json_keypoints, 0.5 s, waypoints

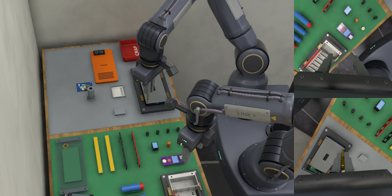R 419 -85 90, 0 0 -100, 65 76 0, 7. L 311 178 120, 0 0 -100, -68 -73 0, 54. Base. Camera 512 827 1069, -7 -67 -74, -100 5 4
{"right": {"points": [419.2, -85.6, 210.2, 410.3, -95.7, 90.2, 428.0, -75.1, 90.2]}, "left": {"points": [311.4, 178.3, 240.5, 286.1, 151.4, 120.5, 336.1, 205.3, 120.4]}, "base": [0.0, 0.0, 0.000]}

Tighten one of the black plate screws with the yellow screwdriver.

{"right": {"points": [420.6, -85.9, 206.6, 409.3, -81.4, 86.6, 432.2, -90.2, 86.6]}, "left": {"points": [311.6, 178.3, 240.7, 286.3, 151.3, 120.8, 336.3, 205.2, 120.6]}, "base": [0.1, 0.0, 0.000]}
